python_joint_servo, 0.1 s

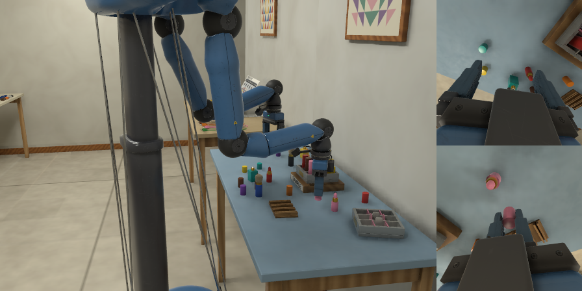R joints 9 -1 100 0 -99 35, 429 -270 77, 1 1 -100, -69 -72 -1, 23. L joints -10 15 95 0 -110 10, 514 139 161, 0 0 -100, 0 -100 0, 94. Torso joints 786. Base. Camera -488 -1294 625, 44 86 -27, 89 -46 -1
right.servo_j([0.159, -0.015, 1.744, 0.007, -1.723, 0.604])
right.gripper.move(0.023)
left.servo_j([-0.175, 0.262, 1.663, 0.000, -1.926, 0.176])
left.gripper.move(0.094)
torso.move(0.786)
base.move(0.000, 0.000, 0.000)

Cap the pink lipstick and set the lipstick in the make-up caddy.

right.servo_j([0.172, 0.043, 1.774, 0.007, -1.815, 0.592])
right.gripper.move(0.014)
left.servo_j([-0.175, 0.264, 1.659, 0.000, -1.924, 0.176])
